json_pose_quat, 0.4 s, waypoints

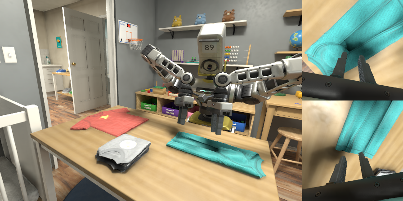R 370 -40 858, 34 4 -94, 72 63 29, 29. L 386 120 865, 17 5 -98, -77 -62 -17, 26. Base. Camera 1018 207 1143, -81 -53 -26, -55 84 2
{"right": {"position": [0.370, -0.040, 0.858], "rotation": [0.147, 0.421, 0.890, 0.094], "gripper": 0.029}, "left": {"position": [0.386, 0.120, 0.865], "rotation": [0.063, -0.897, 0.432, -0.067], "gripper": 0.026}, "base": [0.000, 0.000, 0.000]}

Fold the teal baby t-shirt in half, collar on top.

{"right": {"position": [0.353, -0.042, 0.858], "rotation": [0.087, 0.205, 0.973, 0.055]}, "left": {"position": [0.439, 0.022, 0.871], "rotation": [0.038, -0.977, 0.211, 0.000]}}
